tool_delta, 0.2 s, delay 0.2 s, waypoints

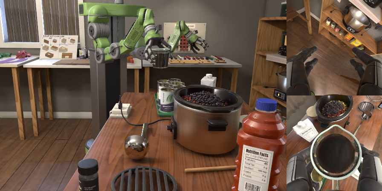R 88 167 1299, 30 77 -57, -89 0 -46, 70, tips 18 -41 146, 18 45 147, -18 46 147, -18 -40 146. L 471 205 2175, 70 70 10, 46 -35 -82, 91, tips 18 54 146, 18 -53 147, -18 -54 147, -18 54 146. Base. Camera 444, 0 26 96, 100 -1 0

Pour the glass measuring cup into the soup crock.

R501500499499500500486t500516498i500474497m500475497r500524495 L500500500500500500500 B472382556
